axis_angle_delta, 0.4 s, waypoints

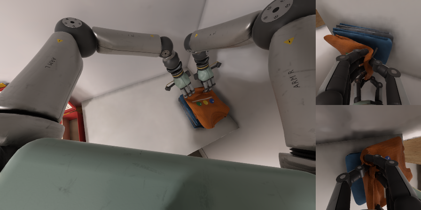R 590 -235 119, -17 -43 -89, -86 -38 35, 5, tips 0 -6 142, 23 1 143, 0 17 148, -23 8 145. L 531 -120 125, -11 -52 -85, 86 38 -34, 4, tips 0 8 143, 23 -8 146, 0 -14 148, -23 -9 146. Base. Camera 123 8 649, 50 6 -86, 12 -99 0

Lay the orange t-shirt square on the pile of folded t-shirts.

right position: 0.4 0.5 -1.2; rotation: 0.01 0.03 -1.00 4.7; gripper: 0.0; thumb: 0.0 1.4 -0.8; index: 0.0 -0.2 -0.1; middle: 0.0 -1.8 -0.7; ring: 0.0 -0.9 -0.4
left position: 1.2 1.0 -1.1; rotation: 0.01 0.03 -1.00 4.8; gripper: 0.0; thumb: 0.0 -0.8 -0.4; index: 0.0 0.3 -0.1; middle: 0.0 1.0 -0.4; ring: 0.0 0.3 -0.2
base: 0.0 0.0 0.0
